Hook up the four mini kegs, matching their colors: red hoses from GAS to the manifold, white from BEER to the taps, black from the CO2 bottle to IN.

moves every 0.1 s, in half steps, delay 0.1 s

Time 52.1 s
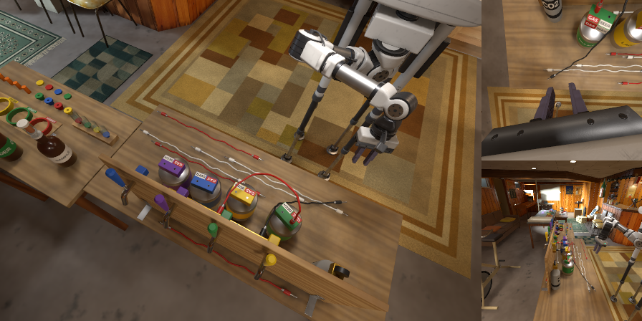C562 R612678344494597477403500524028e561632430

hold
hold
R500514500502488500500
R502530500504474500500
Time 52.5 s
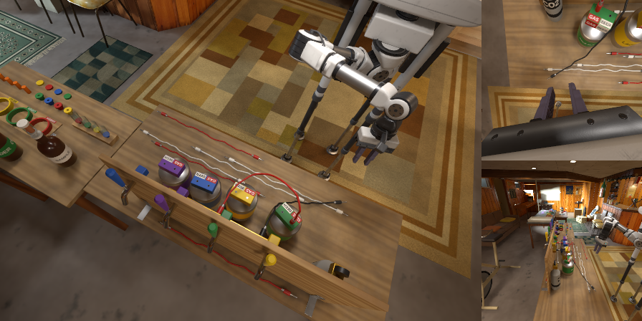C562 R612679344495597477402500522028e560632430

R504552498508454500500
R506568498510436500500
R506580498510426498500
R506584498506422496500
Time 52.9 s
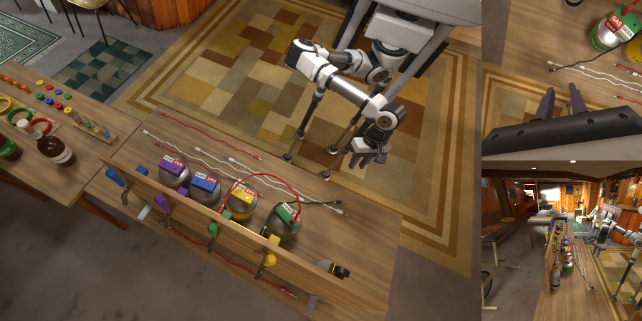C562 R613692344503598483402500483028e558643427

R508582498504422496500
R508582498502422494500
R508582498500422494500e496580490
R506582498498422492500
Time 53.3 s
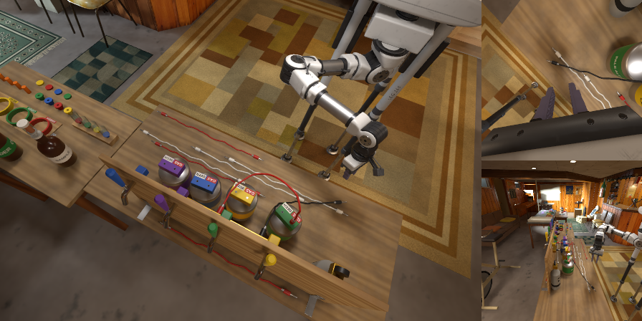C562 R614708344515598489424505435028e556658426

R506582498496422490500
R506582498494424488500
R508584498490424488500
R512588496488426488500
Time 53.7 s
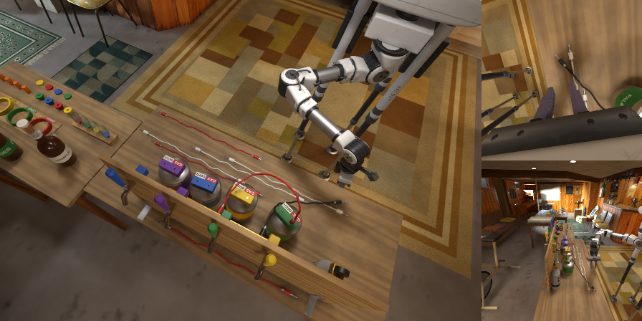C562 R615722343525597496462506408028e557669425

R522598491490434488500
R533604485490446490500
R539594482494468494500
R537574481
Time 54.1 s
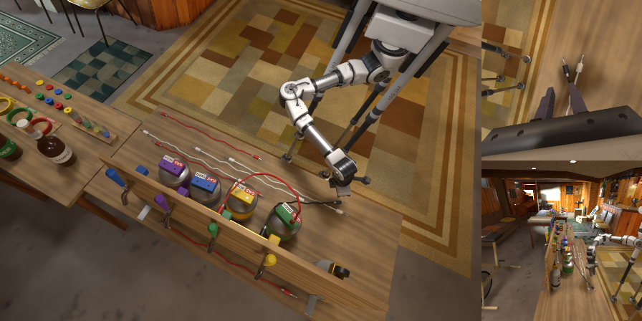C562 R621744341534594502505500400028e561684420

R527548485498498500500
R518530491e510524490
R508514496
hold
